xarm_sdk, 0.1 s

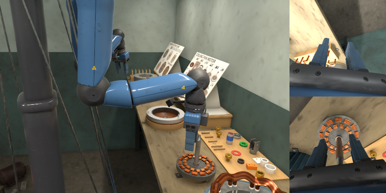R 351 -275 116, 0 1 -100, 70 71 1, 50. L 344 461 214, 19 18 -97, -67 74 0, 40. Base. Camera -80 -847 515, 38 87 -32, 92 -40 2
right.set_servo_cartesian([351.5, -274.7, 116.3, 179.5, -0.3, 135.4])
right.set_gripper_position(456)
left.set_servo_cartesian([344.4, 461.0, 214.4, 179.8, 15.0, -137.6])
left.set_gripper_position(360)
base.move(0.0, 0.0, 0.0)

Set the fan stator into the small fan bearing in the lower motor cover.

right.set_servo_cartesian([366.2, -289.9, 111.5, 179.7, -0.1, 135.4])
left.set_servo_cartesian([344.7, 460.4, 214.4, 179.6, 15.0, -137.7])
base.move(0.1, -0.2, 0.0)
